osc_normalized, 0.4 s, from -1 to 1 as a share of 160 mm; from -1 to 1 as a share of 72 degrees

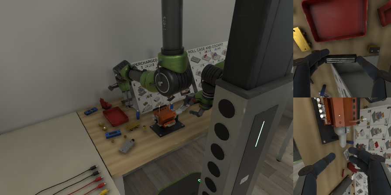R 155 18 906, 71 4 -70, 70 2 71, 30, tips 0 -24 146, 12 23 146, -12 22 146. L 441 228 859, -2 -9 -100, 98 -19 0, 68, tips 0 42 145, 12 -38 146, -12 -48 146. Base. Camera -440 581 1421, 76 -42 -50, -49 -87 -3

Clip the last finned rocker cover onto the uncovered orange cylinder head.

[-0.002, -0.001, 0.000, 0.000, 0.000, 0.000, 0.53, 0.000, 0.000, 0.000, 0.000, 0.000, 0.000, 0.000, 0.000, 0.000, -0.074, 0.283, 0.004, 0.012, 0.028, -0.184, 0.13, 0.000, -0.004, 0.002, 0.000, 0.002, -0.001, 0.000, 0.010, 0.001, 0.000, 0.000, 0.000]
